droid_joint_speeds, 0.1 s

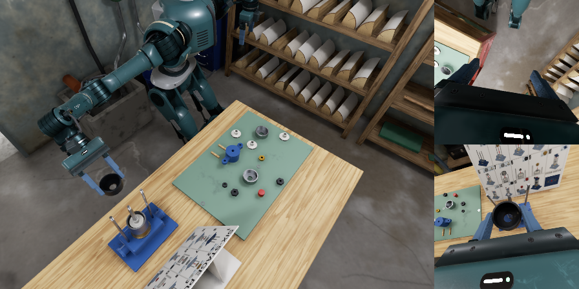R joints 118 121 -77 72 -87 82 -38, 194 -777 274, 72 -18 -67, -25 -97 -1, 58. L joints 110 36 -77 130 -62 97 -82, 271 97 273, 0 0 -100, 0 100 0, 110. Torso joints 384. Base. Camera 599 -1000 937, -23 56 -79, 91 41 2

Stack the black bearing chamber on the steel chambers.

[-0.01, -0.03, 0.01, -0.07, 0.00, 0.01, -0.03, 0.57, 0.00, 0.00, 0.00, 0.00, 0.00, 0.00, 0.00, 0.00, 0.000, 0.000, 0.000, 0.00]
